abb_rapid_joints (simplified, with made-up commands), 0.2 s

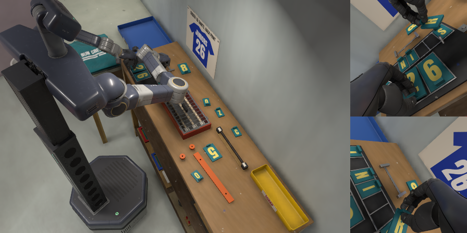R joints 11 70 -91 80 32 -72 69, 561 25 84, 6 -6 -100, 99 14 5, 2, tips 15 37 124, 24 54 125, 6 55 126, -10 43 56, -22 42 51. L joints 60 77 -116 108 34 -43 52, 475 191 46, 5 6 -100, -93 35 -3, 2, tips 15 -36 124, 24 -53 126, 6 -54 125, -10 -43 56, -22 -41 51. Torso joints 635. Base. Camera -262 -867 1243, 43 41 -80, 69 -72 0
T_ROB_R: MoveAbsJ [11.0,69.7,-90.7,80.5,31.6,-72.2,68.6], v10, fine, tool0;
T_ROB_R: g_MoveTo 2.2;
T_ROB_R: Set_thumb [14.8,37.1,124.3];
T_ROB_R: Set_index [24.1,54.0,125.4];
T_ROB_R: Set_middle [6.3,54.6,125.6];
T_ROB_R: Set_ring [-9.8,42.6,55.9];
T_ROB_R: Set_little [-21.9,41.9,50.8];
T_ROB_L: MoveAbsJ [60.4,77.2,-116.3,107.9,33.6,-43.4,52.4], v10, fine, tool0;
T_ROB_L: g_MoveTo 2.4;
T_ROB_L: Set_thumb [14.9,-36.3,124.0];
T_ROB_L: Set_index [23.8,-53.2,125.6];
T_ROB_L: Set_middle [6.3,-54.2,125.3];
T_ROB_L: Set_ring [-9.9,-42.9,55.8];
T_ROB_L: Set_little [-21.8,-41.4,51.1];
Set_torso [634.6];
Set_base [0.0,0.0,0.0];

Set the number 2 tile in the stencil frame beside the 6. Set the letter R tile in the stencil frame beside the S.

T_ROB_R: MoveAbsJ [1.6,69.1,-89.4,71.4,28.5,-82.2,82.7], v200, fine, tool0;
T_ROB_R: g_MoveTo 0.0;
T_ROB_R: Set_thumb [16.4,50.0,119.9];
T_ROB_R: Set_index [22.7,47.1,123.2];
T_ROB_R: Set_middle [5.7,48.3,122.7];
T_ROB_R: Set_ring [-10.0,42.0,56.0];
T_ROB_R: Set_little [-21.4,41.5,51.2];
T_ROB_L: MoveAbsJ [60.4,77.3,-116.2,107.9,33.6,-43.3,52.4], v10, fine, tool0;
T_ROB_L: g_MoveTo 0.0;
T_ROB_L: Set_thumb [16.0,-47.6,119.6];
T_ROB_L: Set_index [22.3,-46.7,122.7];
T_ROB_L: Set_middle [6.0,-47.5,122.1];
T_ROB_L: Set_ring [-10.0,-43.2,55.6];
T_ROB_L: Set_little [-21.4,-41.4,51.1];
